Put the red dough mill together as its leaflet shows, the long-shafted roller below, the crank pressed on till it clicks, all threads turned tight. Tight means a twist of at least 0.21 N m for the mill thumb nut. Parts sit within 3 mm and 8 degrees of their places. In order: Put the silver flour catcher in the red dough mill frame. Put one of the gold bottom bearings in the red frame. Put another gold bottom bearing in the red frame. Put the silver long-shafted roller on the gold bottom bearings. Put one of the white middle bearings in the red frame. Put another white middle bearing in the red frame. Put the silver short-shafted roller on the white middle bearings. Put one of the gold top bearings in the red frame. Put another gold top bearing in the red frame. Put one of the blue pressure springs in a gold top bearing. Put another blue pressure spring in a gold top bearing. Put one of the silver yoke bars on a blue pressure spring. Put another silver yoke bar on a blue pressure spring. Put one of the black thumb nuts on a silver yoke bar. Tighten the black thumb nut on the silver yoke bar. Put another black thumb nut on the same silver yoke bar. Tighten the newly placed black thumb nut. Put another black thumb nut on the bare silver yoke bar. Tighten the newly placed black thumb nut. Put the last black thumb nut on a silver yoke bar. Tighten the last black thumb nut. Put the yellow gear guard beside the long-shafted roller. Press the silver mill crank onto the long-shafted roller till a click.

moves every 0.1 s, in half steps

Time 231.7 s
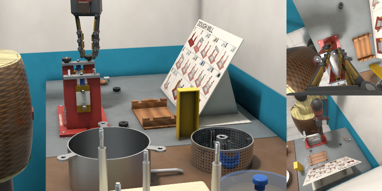C517 R453574623500600500598500480027e396423594

R501500497500614500508
R501500497500606500500
R501500497499568498500
R501500497499526498500
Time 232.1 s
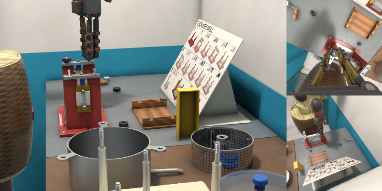C517 R454575623500600500563500422030e396423594

hold
R498496497
hold
hold
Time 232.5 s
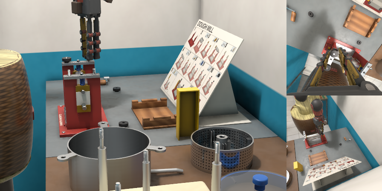C517 R454575623501600500561499421035e396423594

hold
hold
R499500498
R499500498500492500500
R499500498500454500500
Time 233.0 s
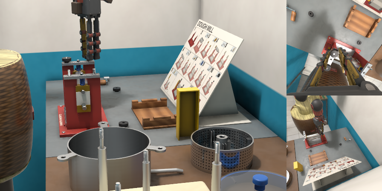C517 R454575623501600500563499422035e396423594

R498498497500412500500
R498498497500392500500
R498498497500388500500
R499498498500388500500
